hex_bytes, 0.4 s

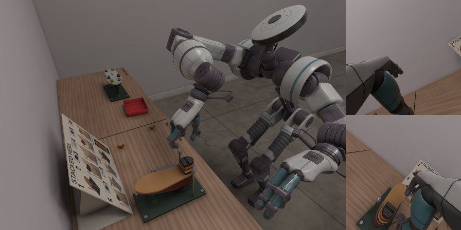R 27 524 597, -4 100 -3, -81 -5 -59, 35, tips 23 20 140, 23 96 142, 9 54 92. L 234 481 315, -50 78 -37, 63 62 47, 119, tips 21 14 152, 30 -130 154, 6 -130 154. Base. Camera 761, -2 56 83, 100 3 0

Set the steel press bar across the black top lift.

45B83C8F982C830271B40800800800800800800800800800800800800800800800000800800800800800800800800800800800800
